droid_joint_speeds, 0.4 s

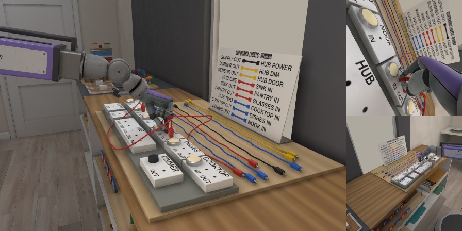R joints 22 80 38 -1 -36 -34, 644 -243 909, 5 -40 -91, 100 9 1, 0, tips 9 45 120, 22 62 123, 6 33 71, -8 29 65, -17 31 57. Torso joints 686. Base. Camera 224 -963 1212, 51 81 -30, 84 -54 -1

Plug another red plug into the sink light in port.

[0.00, 0.02, -0.003, 0.00, -0.02, 0.00, 1.00, -0.007, -0.082, 0.031, -0.010, 0.064, 0.024, 0.000, 0.004, 0.025, -0.002, 0.005, 0.029, 0.000, 0.000, 0.019, 0.000, 0.000, 0.000, 0.000]
